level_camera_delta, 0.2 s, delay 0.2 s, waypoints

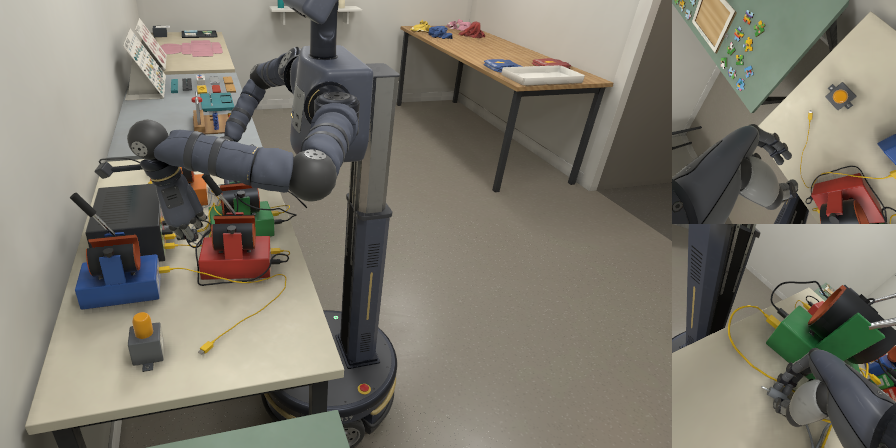R -296 896 1572, 7 100 -4, 41 -6 -91, 6, tips 13 34 124, 23 55 126, 6 57 125, -10 40 61, -21 40 55. L -303 579 936, 6 74 67, -34 -61 71, 29, tips 15 -25 124, 23 -68 126, 6 -69 125, -10 -40 66, -22 -39 59. Base. Camera 1711, 2 52 85, 100 -4 0

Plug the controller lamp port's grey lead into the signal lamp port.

R502488500500500500494t503521492i498490495m499491496r500501496l500501497 L500499500500500500501t499501500i500499500m500500500r500500500l501500499 B500500500
